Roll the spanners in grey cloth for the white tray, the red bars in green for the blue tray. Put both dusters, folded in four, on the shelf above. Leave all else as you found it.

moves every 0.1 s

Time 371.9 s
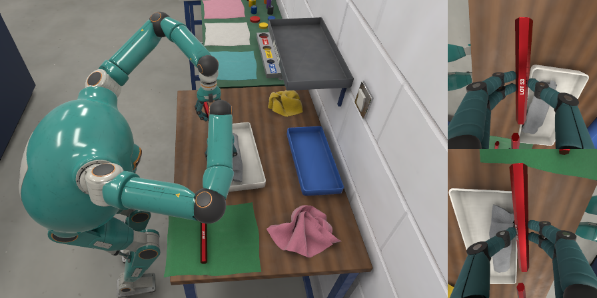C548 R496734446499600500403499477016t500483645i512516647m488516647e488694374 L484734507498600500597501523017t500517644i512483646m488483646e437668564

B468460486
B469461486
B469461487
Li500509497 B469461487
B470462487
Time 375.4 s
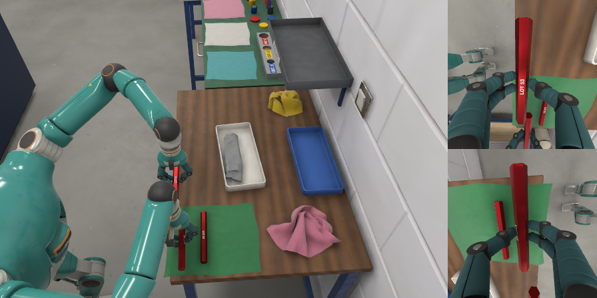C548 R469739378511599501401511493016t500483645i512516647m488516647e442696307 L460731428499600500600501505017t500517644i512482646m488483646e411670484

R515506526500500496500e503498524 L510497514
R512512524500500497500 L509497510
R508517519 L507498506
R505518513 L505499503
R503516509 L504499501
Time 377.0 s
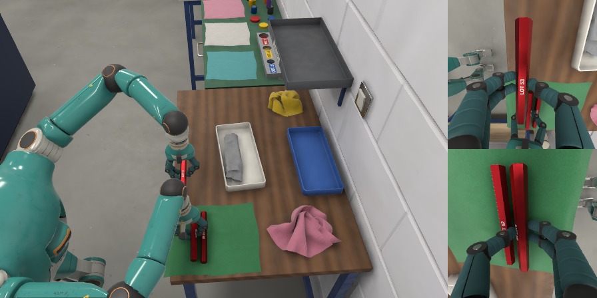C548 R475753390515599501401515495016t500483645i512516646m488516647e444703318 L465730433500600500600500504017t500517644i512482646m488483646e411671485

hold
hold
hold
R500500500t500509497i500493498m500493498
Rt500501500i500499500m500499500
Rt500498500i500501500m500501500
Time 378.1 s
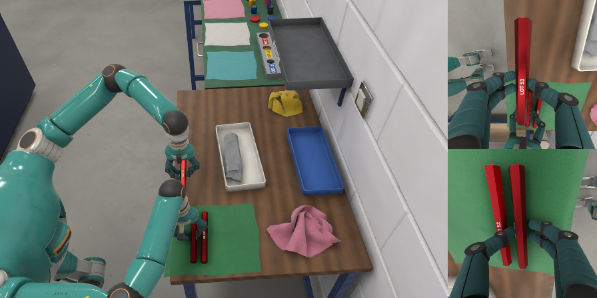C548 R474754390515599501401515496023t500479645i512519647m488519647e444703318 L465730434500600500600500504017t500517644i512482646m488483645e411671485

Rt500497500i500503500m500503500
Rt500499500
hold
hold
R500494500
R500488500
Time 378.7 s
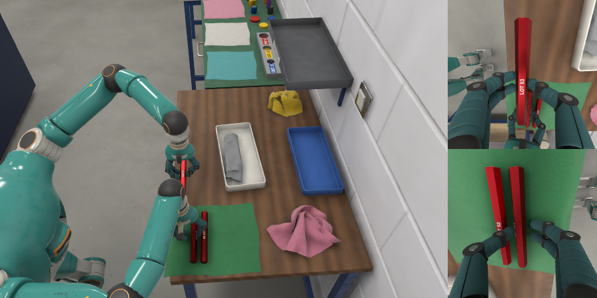C548 R474752389515599501401515496027t500477645i512522647m488522647e444703318 L465730434500600500600500504017t500517644i512482646m488483645e411671485

R500484501
R499484500
R499484500
R500486500
R500492500
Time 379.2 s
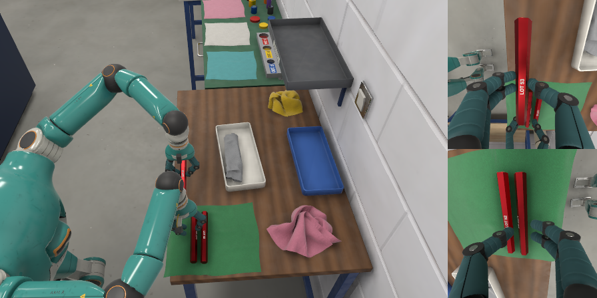C548 R473744390515599501401515496027t500477645i512522647m488522647e444699318 L465730434500600500600500504017t500517644i512482646m488483645e411671485

hold
hold
R497499495i500501500m500501500 L502501498
R493498489t500499501 L504502495500501500500
R488496482500499499500 L507503492
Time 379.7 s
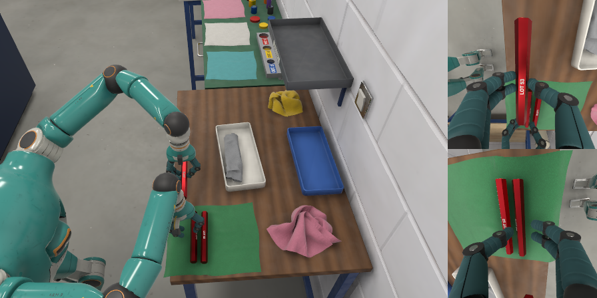C548 R471743386516599501401516495028t500477646i512522647m488522647e443698316 L466731432500600500600500504017t500517644i512482646m488483645e412671484

R485495478t500498500i500502500m500502500e497495476 L509504489
R482495473500499499500e495494470 L510505487500501500500
R480496470500499499500 L510506484
R482499475500499498500t500499500 L510506480e511499482
R486502483500500495500t500499500i500501500m500501500 L510506476
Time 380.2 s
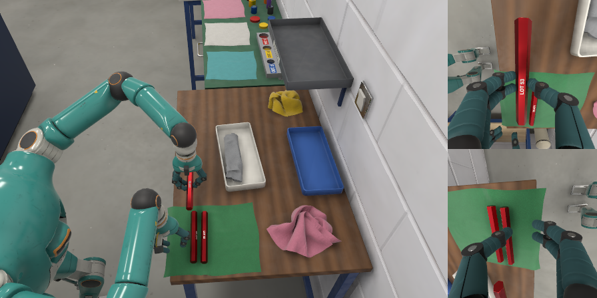C548 R462742373520598502402520494032t500475645i512524647m488524647e441696300 L472734423500600500600500503017t500517644i512482646m488483645e417672476

R489504490500500493500 L509506472
R491505492500500493500t500499500i500502500m500502500 L508507470
R493505493501500493500t500499500 L507505469
R492506493501500492500t500498500 L507505468
R492506494500500492500t500499500 L507505468
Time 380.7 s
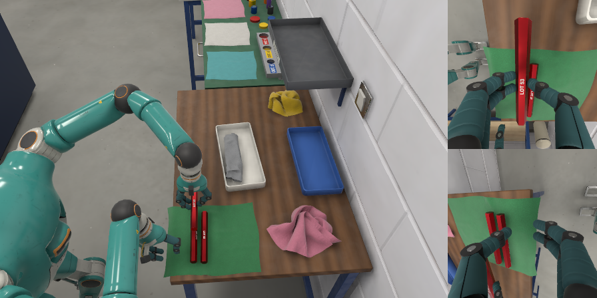C548 R458744369534594502406535494035t500473646i512526647m488526647e439697294 L476738407500600500600500503017t500517644i512482646m488483645e425674463

R492507494500500492500t500499500i500501500m500501500 L507505469
R493507495501500492500t500499500 L507505470
R493508495501500492500 L507506471
R493510496501500492500 L505508478
R494513497501500492500t500499500i500501500m500501500 L503511485
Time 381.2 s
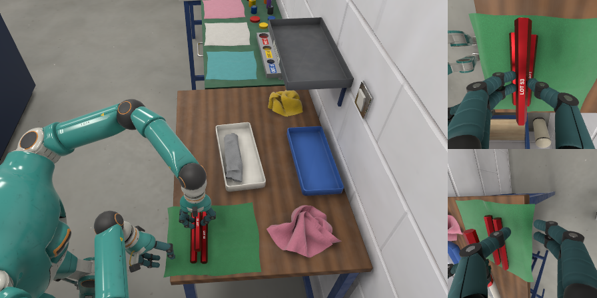C548 R454748366547588503412547495037t500472646i512527647m488527647e438699291 L479741393500600500600500503017t500517644i512482646m488483645e429677448

R496516498500500491500 L502513491
R497517499500500491500t500499500 L501513495
R498517499501500491500 L500513497
R499514500501499493500 L500511499
R499508500500499496500 L500506500
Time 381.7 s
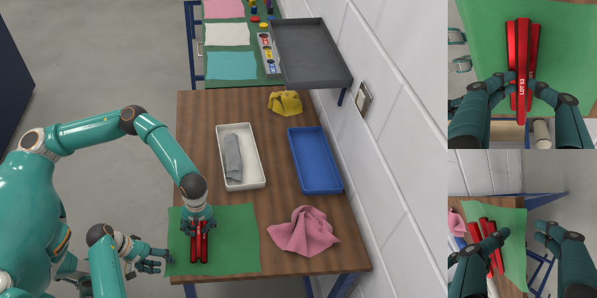C548 R453756366560580504421561495039t500471646i512527647m488527647e438706292 L479748390500600500600500503017t500517644i512482646m488483645e431681446

hold
hold
hold
L500502499
L500504500
L500505500
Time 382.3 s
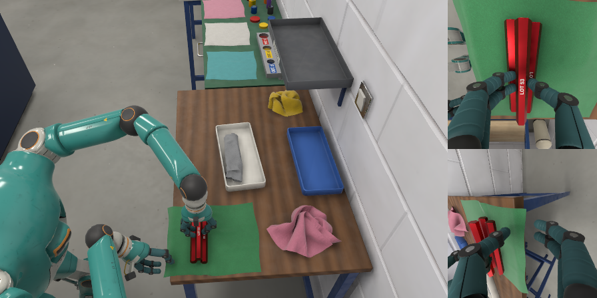C548 R453757366561579504421562494039t500471646i512527647m488527647e438706292 L479749390500600500600500503017t500517644i512482646m488483645e431682446

L500505500
hold
hold
hold
hold
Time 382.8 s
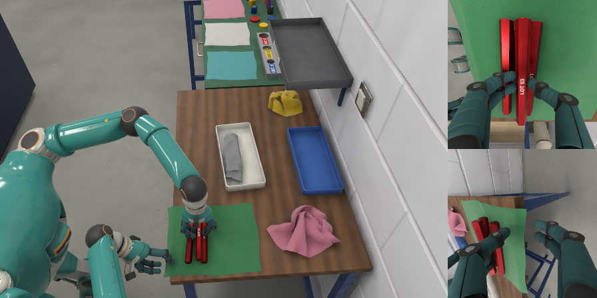C548 R453757366561579504421562494039t500471646i512527647m488527647e438706292 L479751390500600500600500503017t500517644i512482646m488483645e431683446

hold
hold
L500500500t500489495i500507498m500508497
Lt500496498i500502499m500503499
Lt500501500i500499500m500499500
Lt500501500i500499500
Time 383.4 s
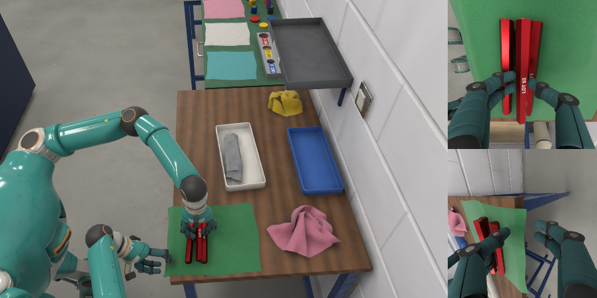C548 R453757366561579504421562494039t500471646i512527647m488527647e438706292 L479751390500600500600500503018t500517644i512482646m488482646e431683446

hold
Lt500505501i500496500m500496501
Lt500505501m500496501
Lt500505501m500496501
Lt500504501i500498500m500497500
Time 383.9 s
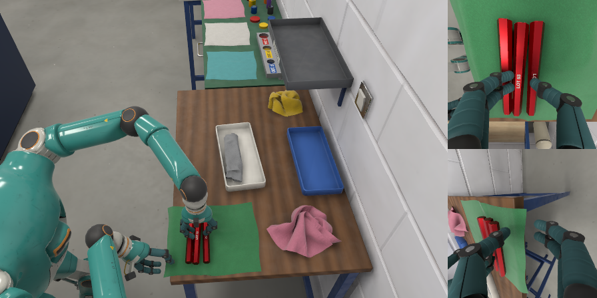C548 R453757366561579504421562494039t500471646i512527647m488527647e438706292 L479751390500600500600500503026t500522645i512478646m488479646e431683446

Lt500504501
Lt500504501i500499500
hold
hold
hold
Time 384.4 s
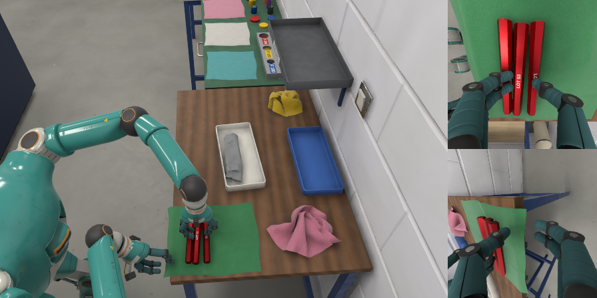C548 R453757366561579504421562494039t500471646i512527647m488527647e438706292 L479751390500600500600500503030t500525645i512477646m488477646e431683446

hold
hold
L500495500i500499500m500499500
L499490500t500502500
L498484501t500501500
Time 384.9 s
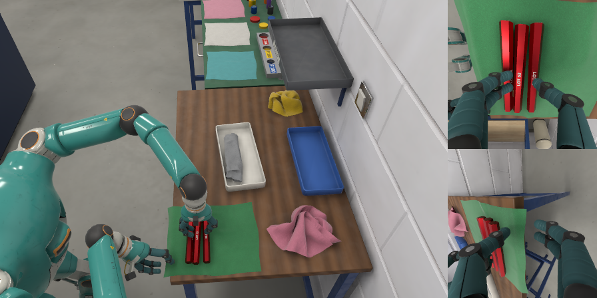C548 R453757366561579504421562494039t500471646i512527647m488527647e438706292 L479748390500600500600500503033t500526645i512476646m488477646e431682446

L496481504500500499500i500499500m500498500
L489484511500500496500i500499500e491481518
L481490517500499492500i500498500
L474494523500498490500
L471496526501497489500t500501500i500498500m500499500
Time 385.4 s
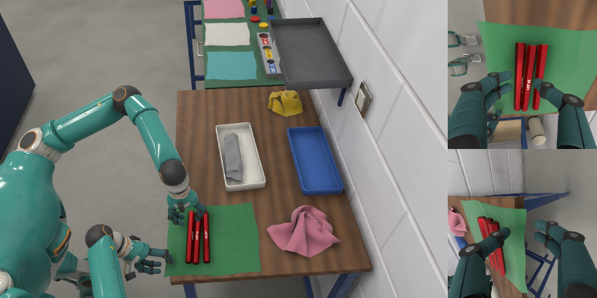C548 R453757366561579504421562494039t500471646i512527647m488527647e438707292 L472742397511599500599489504034t500526645i512475646m488475646e425672458

L470500525501498488500
L470504523501499487500t500502500m500498500
L471509521501499486500i500499500
L472513519501500485500t500502500i500498500m500498500
L475517516501500484500
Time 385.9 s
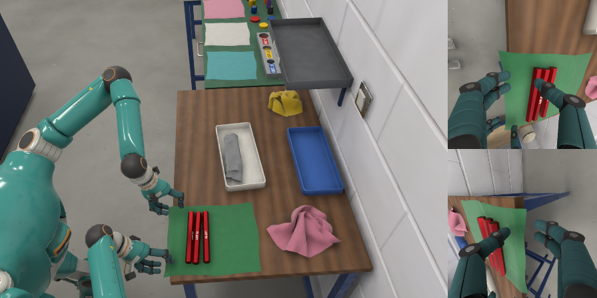C548 R453757366561579504421562494039t500471646i512527647m488527647e438707292 L456745410539592503592461506039t500529645i512473646m488473646e415666475

L479521513501500484500i500499500
L486524508501500485500
L492524504501500487500e511512493
L496520501501500490500
L498514500501500493500
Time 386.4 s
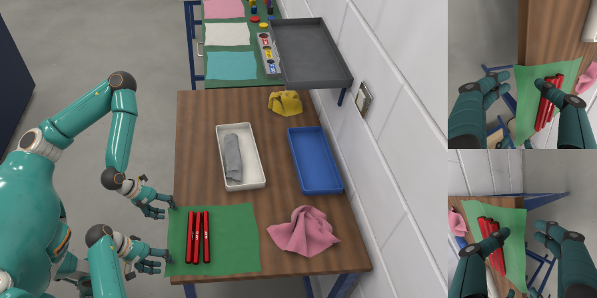C548 R453757366561579504421562494039t500471646i512527647m488527647e438706292 L450757413560580504580440505040t500529646i512472646m488472646e417671476

L499508500
L500502500500500499500
hold
hold
R503501497i500501500m500501500 L502501502m500499500
R506503495t500499500 L504503503t500501500i500499500
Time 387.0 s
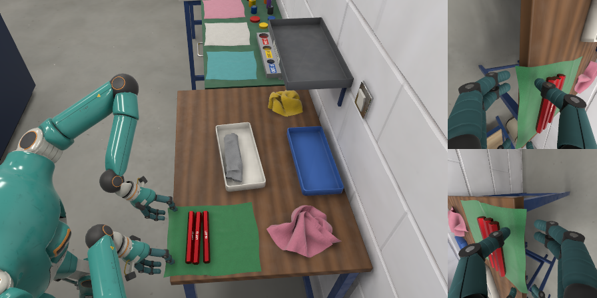C548 R453757366561579504421562494039t500471646i512527647m488527647e438707291 L450758413561579504579439505040t500529646i512472646m488472646e419673475

R508504493 L504504504
R508504493 L505503504
R509503494 L507502504
R511503497 L509502503
R511502499 L509502502
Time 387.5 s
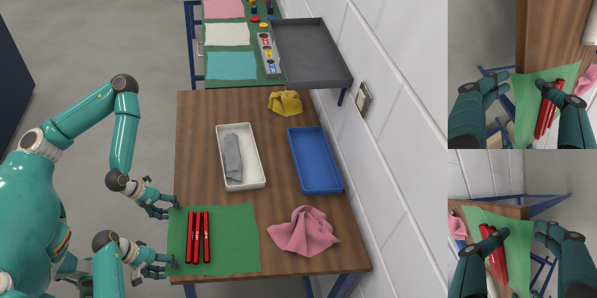C548 R459759362561579504421562494041t500470646i512528647m488528647e436707287 L454759415561579504579439505042t500530646i512471646m488471646e418675477

R508501500 L508501501
R504500501
hold
R500500500 L500500500
Rt500501499i500498499m500498499
Rt500502500i500499500m500499500 Lt500496499i500503500m500502500
Ri500499500m500499500 L500501499t500498500i500502500
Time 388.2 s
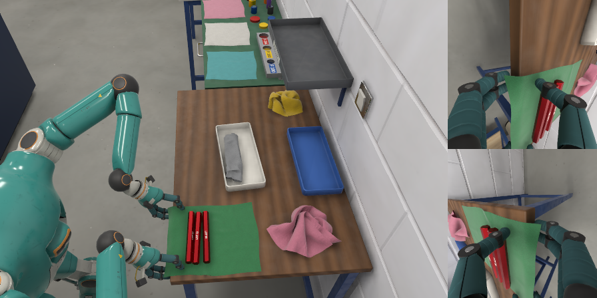C548 R461759362561579504421562494039t500471645i512527647m488527647e436707286 L456760416561579504579439505041t500530645i512471646m488471646e418676478

Lt500496500i500503500m500503500
R499501500t500503500i500497500m500497500 L500500500i500503500
Rt500503499i500497499m500496499 L499500500i500502500
R498501500t500502500i500498500m500498500 L498500500t500494498i500505499m500505499
Lt500498500i500501500m500501500
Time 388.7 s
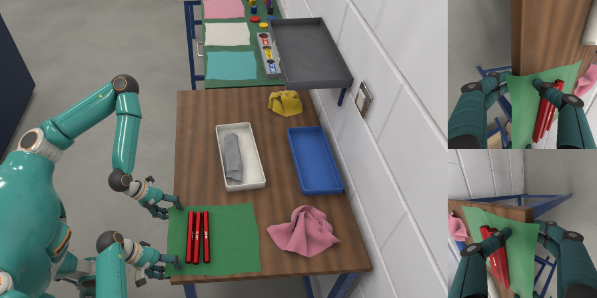C548 R461759362562579504421562494033t500474645i512525646m488524647e436707286 L456760416561579504579439505034t500525645i512475646m488474646e418676478

Lt500501500
Lt500503501
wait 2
Li500499500
L500501500
R500501500
R499502500 L499502500
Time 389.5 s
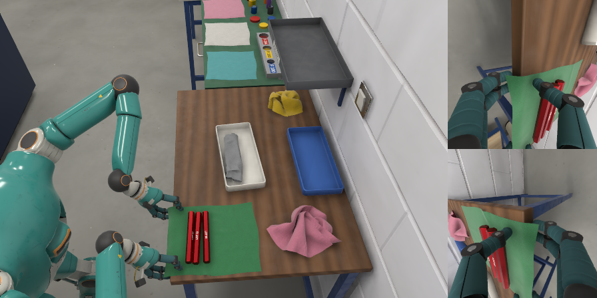C548 R460760362562579504422562494033t500474645i512525647m488525647e436707286 L456760416561579504579439505033t500526645i512476646m488476646e418676478

hold
Lt500499500
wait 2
Rt500503499i500498499m500498499 L499501500i500501500e500497498
R499501500t500506499i500495499m500495499 Lt500494499i500503500m500503500
R498500500t500501500i500499500m500499500 L498500500t500499499i500500501m500499500
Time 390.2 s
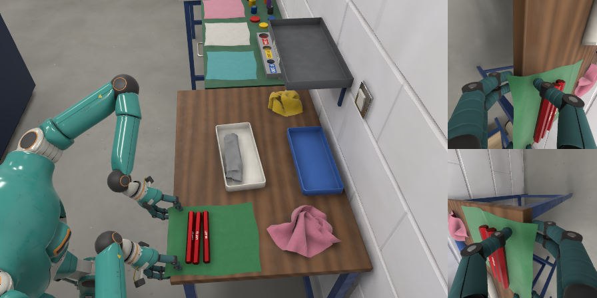C548 R460760362562579504422562494030t500474645i512522646m488522646e436707286 L455760416562579504579438505033t500526646i512477646m488477646e418675477

R498500500t500504499i500498500m500498500 L498499500t500495499i500502500m500502500
R498499500t500499500i500498500m500498500 L498499500t500499500i500503500m500502500
R498499500t500503500i500499500m500499500 L498499500t500501500i500506499m500504500
R498499500t500506499i500497499m500496499 L498499500t500501500i500505500m500504500
R498498500t500505500i500496500m500496500 L499498500i500505500m500504500
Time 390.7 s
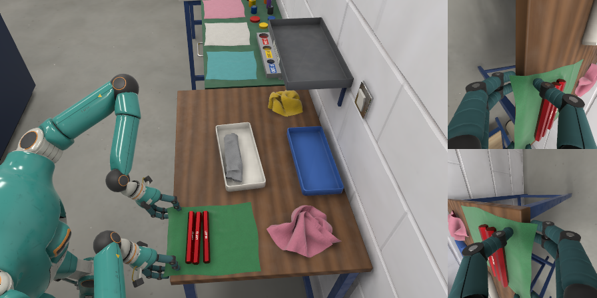C548 R459759362562579504421562494025t500477645i512520646m488520646e436707287 L454760416561579504579439505029t500526645i512482646m488480646e418675477

R498498500t500505500 L499498500i500504500m500504500
R498499500t500504501i500497501m500497501 L498498500m500504500
Rt500505500i500496500m500497500 Li500501500m500501500
Rt500503499i500499500m500499500 Lt500495499i500503499m500502499
Rt500508497i500495498m500495498 Lt500497500i500501500m500502500
Rt500511496i500493498m500492498 Lt500490500
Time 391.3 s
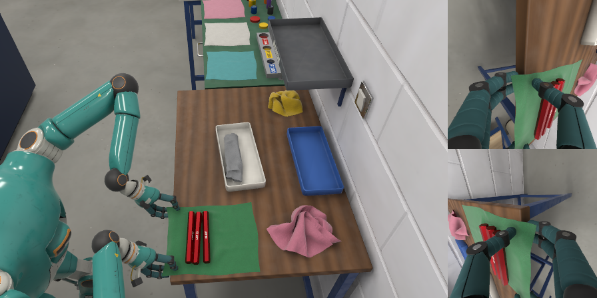C548 R458759362562579504422562494016t500482645i512515646m488515646e436707287 L453759416561579504579439505021t500524645i512486646m488484646e418675477

Rt500512496i500492498m500492498 Lt500498500i500502500
Rt500508497i500496499m500496499 Lt500498500i500500501
Rt500503499i500500501m500501500 Lt500499500i500501500
R500502499m500501501 Lt500494499i500503499m500503499
Lt500490497i500506497m500506498
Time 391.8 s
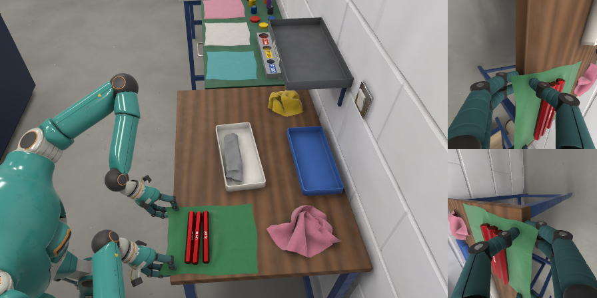C548 R458758362562578504422562494006t500487644i512510645m488510645e436707287 L453759416561579504579439505016t500519645i512487646m488486646e418675477

L500501500t500489496i500507497m500507497
Rt500502500i500501500 L500503500i500506498m500506498
Rt500501500m500501500 L498504500
Rt500500501 L495504500t500497500i500500501m500499501
Ri500502501m500502501 L494504500t500499500i500498501m500497502
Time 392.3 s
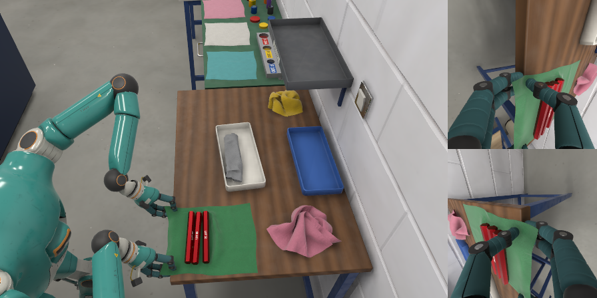C548 R458758362562579504422562494008t500486644i512511646m488511646e436707287 L453759415562578504578438505004t500515644i512493644m488493644e418675477

Rt500500501 L494504500t500498500i500498501m500498502
L496503500t500496499m500499501
hold
hold
R501500499 L500500500t500496499i500499501m500499500
